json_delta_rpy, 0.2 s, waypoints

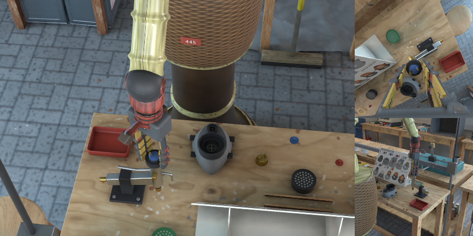R 632 -7 185, 0 0 -100, -43 -90 0, 44. Camera 1411 260 1405, -59 -15 -79, -21 98 -4

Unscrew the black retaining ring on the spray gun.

{"arm": {"position": {"x": -0.2, "y": 0.2, "z": -0.7}, "rotation": {"roll": -0.1, "pitch": 0.1, "yaw": 0.0}, "grip": 0.41}}
